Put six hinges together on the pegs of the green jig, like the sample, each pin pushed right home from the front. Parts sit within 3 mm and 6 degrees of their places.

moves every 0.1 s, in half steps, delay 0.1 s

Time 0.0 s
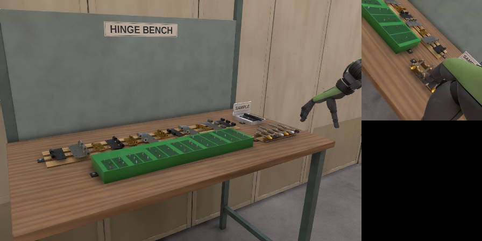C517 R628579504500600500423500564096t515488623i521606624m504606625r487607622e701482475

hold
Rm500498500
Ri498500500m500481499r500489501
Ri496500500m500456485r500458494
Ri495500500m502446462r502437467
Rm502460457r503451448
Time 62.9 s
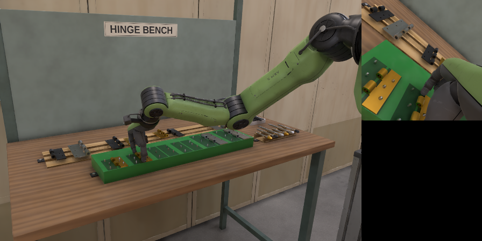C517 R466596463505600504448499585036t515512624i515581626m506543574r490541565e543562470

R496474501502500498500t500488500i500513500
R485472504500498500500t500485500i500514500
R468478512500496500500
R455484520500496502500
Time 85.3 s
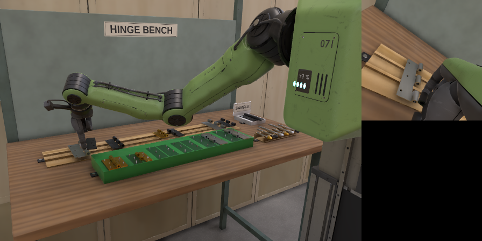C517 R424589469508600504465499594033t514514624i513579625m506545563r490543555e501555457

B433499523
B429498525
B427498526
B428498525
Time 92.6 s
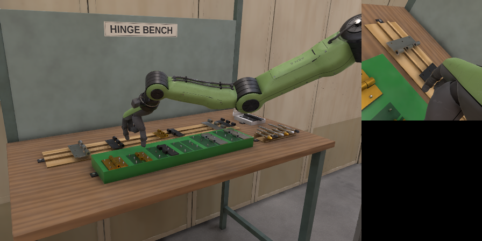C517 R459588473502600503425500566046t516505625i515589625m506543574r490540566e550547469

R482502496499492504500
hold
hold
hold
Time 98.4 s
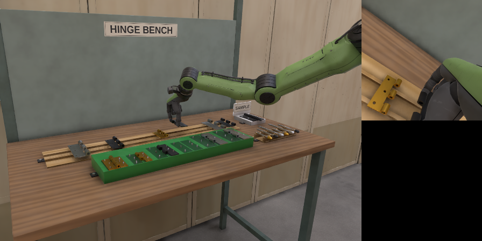C517 R495590537503600501456500590033t515513624i515578625m506545563r490543556e580552506

R556484459501516496500
R555496463501516496500
R555504469501514496500
R552510473503512496500
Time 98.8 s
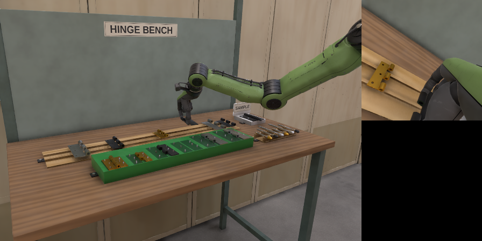C517 R507587529505600502466500594033t515513624i515578625m506545563r490543556e587557508

R548512476503510496500
R528508484500506498500
R509502493
hold
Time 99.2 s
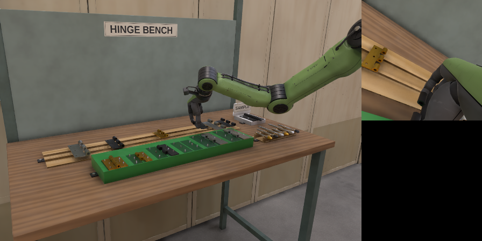C517 R515589525506600503471499596033t515513624i515578625m506545563r490543556e591559509

R500500500
B500500501
B497500510
B492500527
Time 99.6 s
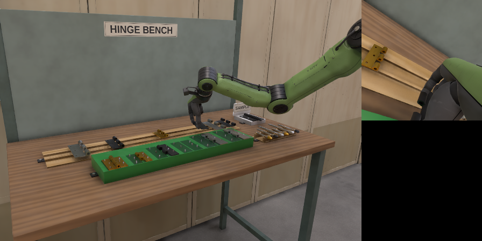C517 R514589525507600503471499596033t515513624i515578625m506545563r490543556e590559509

R500498498 B487499546
R501496496 B484499558
B483499561
B484499556
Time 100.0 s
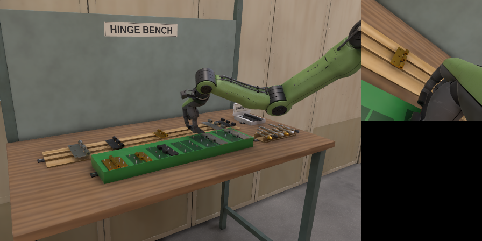C517 R507589505506600504458499591033t515513624i515578625m506545563r490543556e584559498

B487499545
B492500527
R500500502
hold
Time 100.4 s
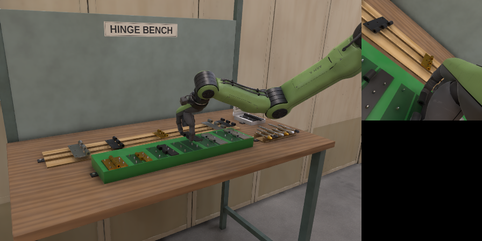C517 R504589489506600505449499586033t515513624i515578625m506545563r490543556e582559492

hold
hold
hold
R502510498
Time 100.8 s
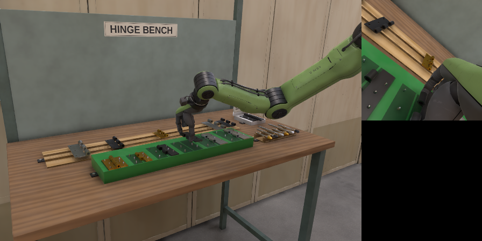C517 R504589490506600505449499586033t515513624i515578625m506545563r490543556e582559492

R502522500500498500500
R504526501500496500500
R502518500
R502508498
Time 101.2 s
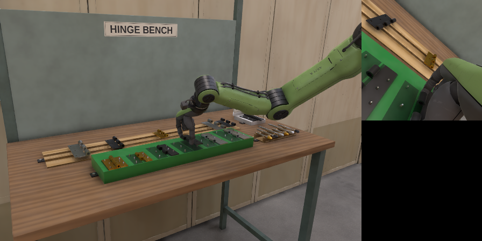C517 R505593490506600505447499585033t515513624i515578625m506545563r490543556e584561493

hold
hold
hold
R500500500t501536491
R500502500500500502500
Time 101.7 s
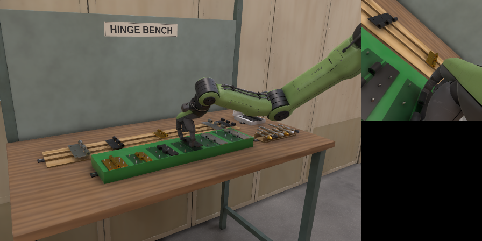C517 R505594489506600505447499585033t515513624i515578625m506545563r490543556e584561493

R500502500
R502504500
R500506500
R500508500
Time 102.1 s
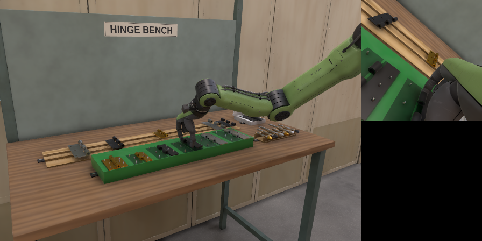C517 R505595490505600504447499585033t514513624i515578625m506545563r490543556e584562493

R500506500
R502506500500500502500
R502506500
hold
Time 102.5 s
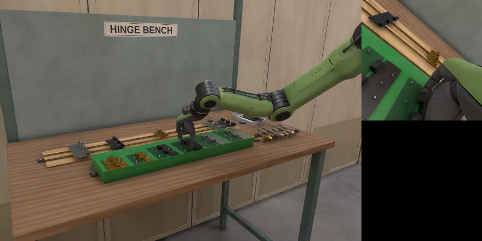C517 R505596489504600504447499585033t514513624i515578625m506545563r490543556e585562493

hold
R500502500t501519498i502481497
Rt500499500i500499500
Rt500499500i500501500
Rt500498500i500502500
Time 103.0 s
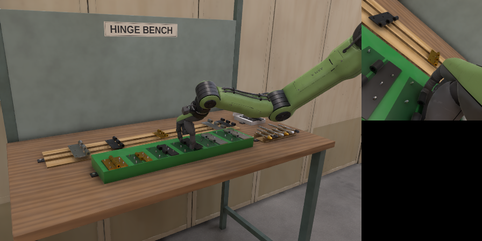C517 R505596489504600504447499585036t514511624i515579625m506545563r490543556e585562493

Rt500497500i500503500
Rt500492500i500507500m500499503r500499502
Rt501490500i501510500m500500506r500499505
Ri500506500m500500506r500499506
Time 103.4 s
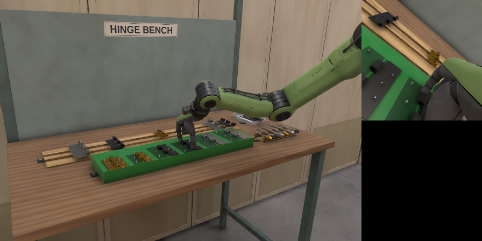C517 R505596489504600504447499585043t514507624i514586625m506544565r490542557e585562493

Ri500501500m500500506r500499506
R502502502m500499505r500499505
Rt501500500m500500504
Rr500499502
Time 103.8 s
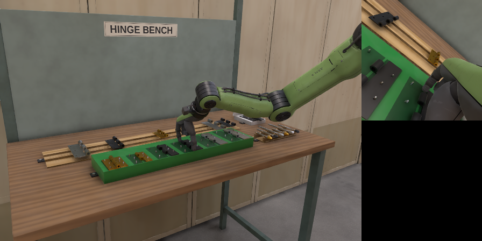C517 R505596489504600504447499585050t515501624i515589625m506543572r490541564e585562493

Rt501501500
Rt501502500m500500501
Rt501503500
R502496502
R504486503502500498500t501504500
R497474504t501494500i501508500
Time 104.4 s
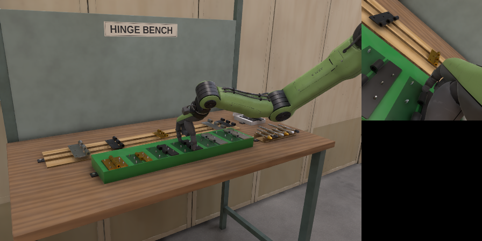C517 R505595489505600504447499585047t515504624i515589625m506544574r490540566e585562493

R486468500500496498500t500493500
R469472504500494500500i500506500
R450482513500490500500
R437488522498488502500
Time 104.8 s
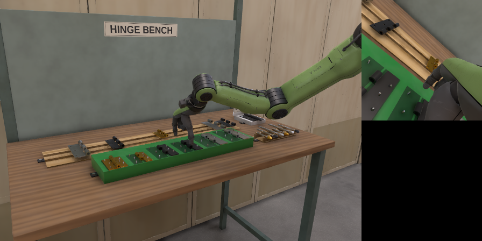C517 R499590491505600505444499583058t515497624i515597625m506544574r490540566e580558491

R428490523498484502500
R428490523497482504500
R431492521497482504500
R435498522497482506500
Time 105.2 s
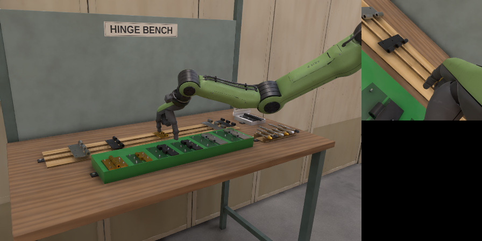C517 R484588495504600503434500575058t515497624i515597625m506544574r490540566e572551487

R437502520497482506500
R453504516499486504500
R477502507499492504500
hold
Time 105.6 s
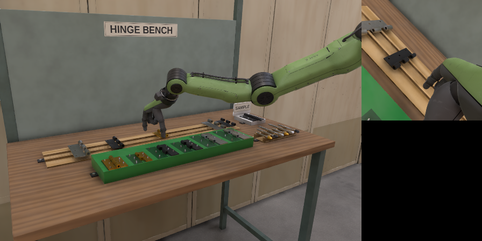C517 R474589498501600502427500569058t515497624i515597625m506544574r490540566e567545483

hold
hold
B502500495
B510500482
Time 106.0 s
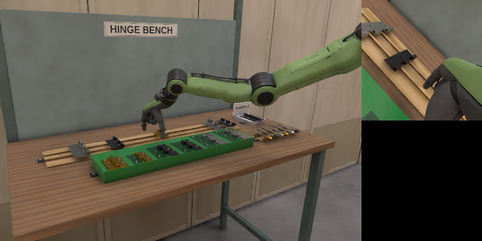C517 R474589499500600502427499569058t515497624i515597625m506544574r490540566e567546484

R500500502 B520499463
R498502502 B528499446
R497504504500500498500 B532498437
B533498437
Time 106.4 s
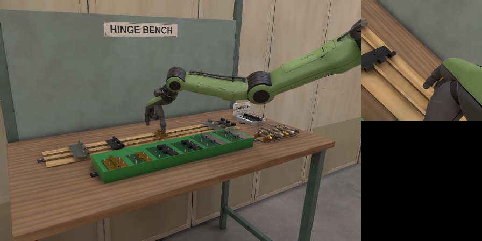C517 R476589520501600502437499578058t515497624i515597625m506544574r490540566e566546493

B528498445
B520499461
R503498496 B510499482
R503496496
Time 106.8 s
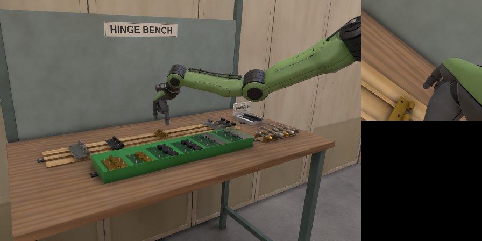C517 R480589539502600502447499585058t515497624i515597625m506544574r490540566e566545501

R501496496
R500498498
hold
hold
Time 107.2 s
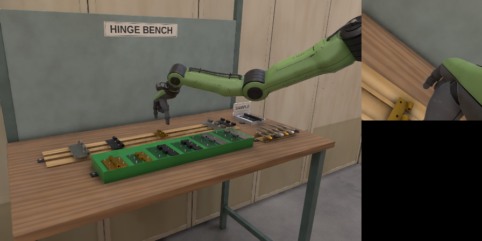C517 R480589538501600502446499584058t515497624i515597625m506544574r490540566e565545501

hold
hold
R504514501 B500500500
R506532501
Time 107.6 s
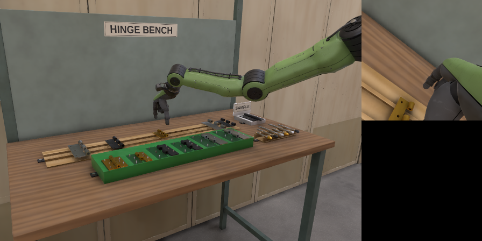C517 R480590538501600502446499584058t515497624i515597625m506544574r490540566e565546501

R504540501
R502536500498500500500
R502532500
R502528498
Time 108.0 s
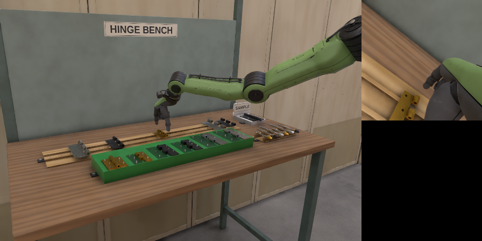C517 R480597538502600501446500584058t515497624i515597625m506544574r490540566e566547500

R502524500500500502500
R500522500
R500520500500500502500
R500516500
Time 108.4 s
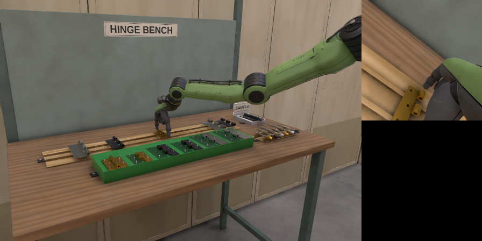C517 R481602538500600500446500584058t515497624i515597625m506544574r490540566e566548499

hold
R500502500500500500500
hold
Rt499509500i500492500
Rt499513500i500489500
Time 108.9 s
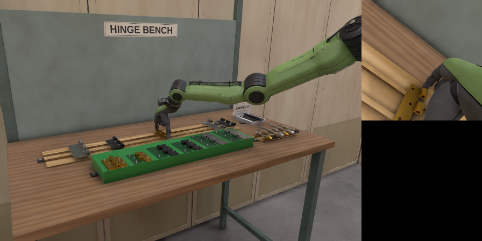C517 R481603538500600500446500584055t515499624i515595626m506544574r490540566e566548499

Rt500512500i500489500
Rt500501500i501500500
Rt501510501i501489501m500500498r500500499
Rt501522499i501478500m500500497r500500497
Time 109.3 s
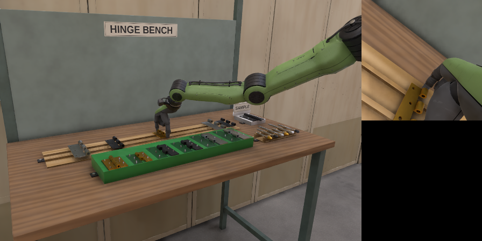C517 R481603538500600500446500584047t515505624i515590626m506544574r490540566e566548499

Rt502530497i502470498m500500497
Ri502471497m500500497r500500497
Rt501530496i502471497m500500497r500500497
Rm500500497r500500497
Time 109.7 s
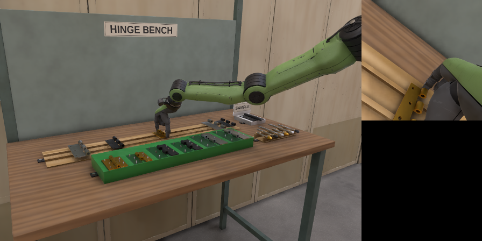C517 R481603538500600500446500584045t515506625i515589626m506544570r490540562e566548499

Rm500500497r500500497
hold
Rt502529496m500500497r500501497
R500494500
R500486500m500500497
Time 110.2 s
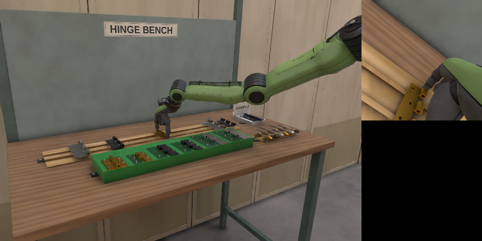C517 R481603538500600500446500584045t514507624i515589626m506544566r490541558e566548499

R500474498502500498500m500501498r500501499
R503468496500502498500
R505462493500506500500
R510460489500512502500m500500499r499502499
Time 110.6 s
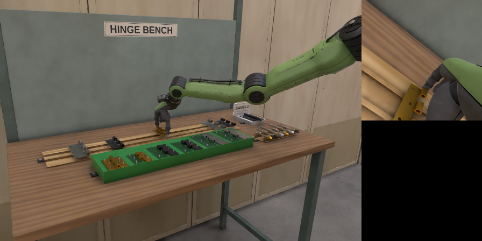C517 R481598538501600501447500585045t515507624i515589626m506545563r490542556e567548500

R516462484500516502500
R523466481497520504500
R528470473497522506500
R533476468497524506500
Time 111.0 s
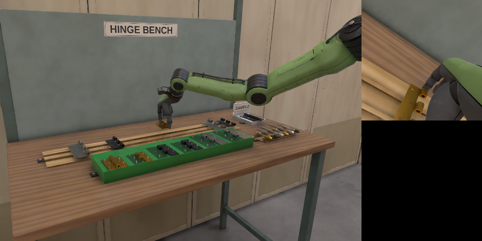C517 R485591535499600500458500591045t515507624i515589626m506545562r489544555e571551502

R537482467497522506500
R538492469499522506500
R538498473499520506500
R537504477499520506500
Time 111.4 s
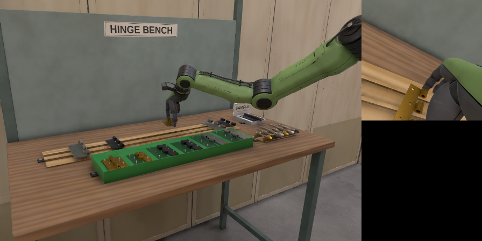C517 R492588528493600499473499596045t515507624i515589626m506545562r489544555e577556504

R529506482497514504500
hold
R503500496500502500500
hold
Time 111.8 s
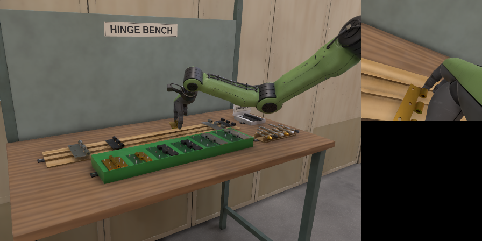C517 R497589525491600499481499598045t515507624i515589626m506545562r489544555e579558505

hold
R500500500 B501500504
B502500516
B505500533
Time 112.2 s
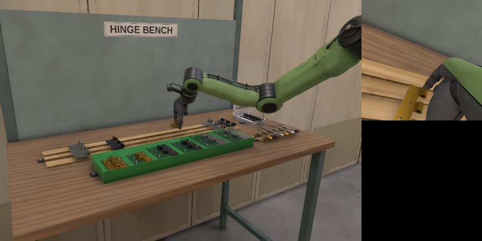C517 R496589524491600499481499598045t515507624i515589626m506545562r489544555e578558503

R497500496 B507500550
R497498494 B509500562
B509501569
R500498498500500500500 B510501570
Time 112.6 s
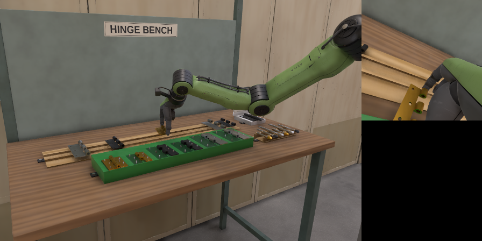C517 R480589498491600498466499594045t515507624i515589626m506545562r489544555e562558488

B510501566
B508500557
B506500544
R504498503 B504500527
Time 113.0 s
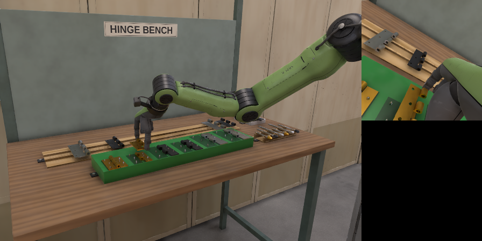C517 R465589464492600496450499586045t515507624i515589626m506545562r489544555e549558471

hold
R501498504500500500500
hold
hold
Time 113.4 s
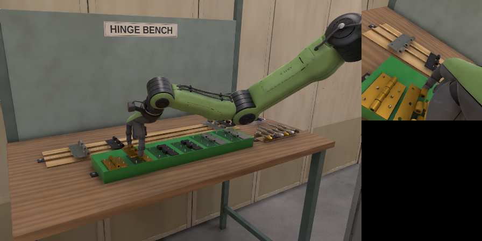C517 R464589459492600496447499585045t515507624i515589626m506545562r489544555e548558469

hold
R503506504500500498500
R509512511503502496500
R510514515503502496500
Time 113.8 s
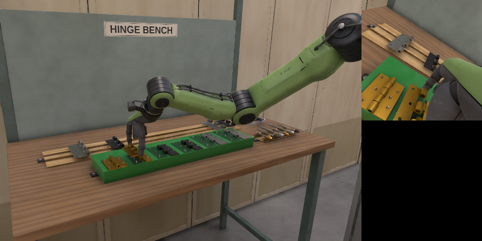C517 R464590459493600497447499585045t515507624i515589626m506545562r489544555e548558469

R508514513502502498500
R507512509502502498500
R505510507
R503504504500502498500
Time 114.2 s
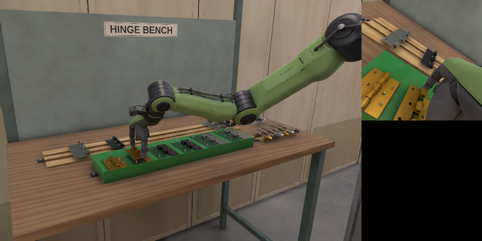C517 R466592462495600499449498586045t515507624i515589626m506545562r489544555e549558471

hold
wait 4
R500498498
hold
hold
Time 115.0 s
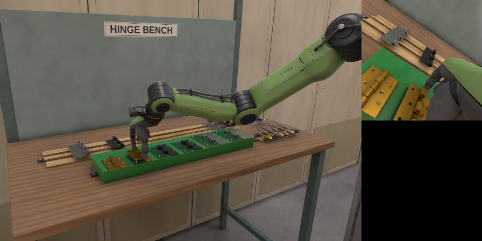C517 R466593462495600499449499586045t515507624i515589626m506545562r489544555e549558470

hold
R502500500
R502502500500498498500
R502506500
R500508498
R500510500500500502500
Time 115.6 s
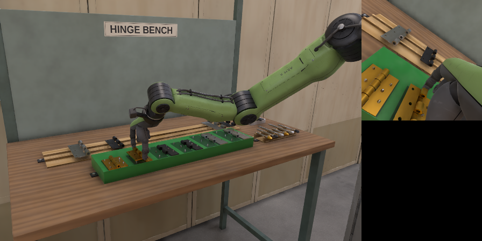C517 R466594462496600499449499586045t515507624i515589626m506545562r489544555e549559470

R500510500
R500510500500500502500
R500510498
R502508500500500502500
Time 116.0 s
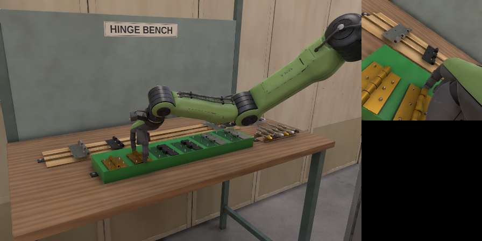C517 R466596462495600498449499586045t515507624i515589626m506545562r489544555e550559470

hold
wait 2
Rt502522498i502478499
Rt500508500i500493500
Rt500499500i500501500
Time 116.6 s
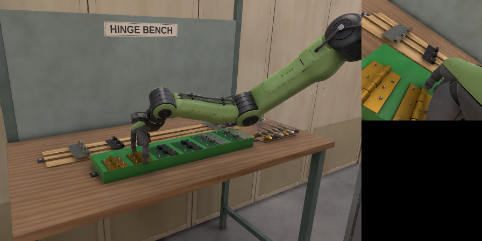C517 R467597462494600498449498586046t515506624i515589626m506545562r489544555e551560471

R498500498t500498500i500502500
Rt500497500i500503500
Rt500497500i500504500
Rt500492500i500507500m500499505r500498504
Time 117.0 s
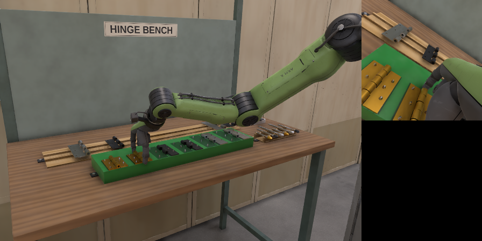C517 R466597462494600498449499586051t515503624i515592626m506545562r489544555e551560471

Rt500494500i500504500m500499506r500499505
Rm500501507r500499505
Ri500499500m500500506r501499505
Rm500499505r501499505
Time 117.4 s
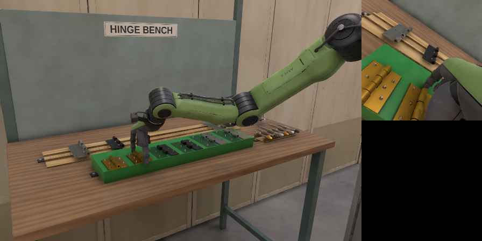C517 R466597462494600498449499586059t515496624i515597626m506544569r489542561e550560471

Rr500499504
Rm500500502
Rr500499501
hold
hold
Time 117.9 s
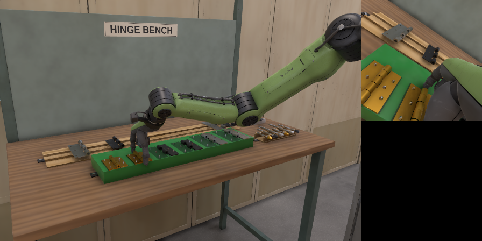C517 R466597462494600498449499586059t515496624i515597626m506544574r490540566e550560471

R500492500500500498500
R500484500
R500476500502500498500
R500472498502500498500
R500470498
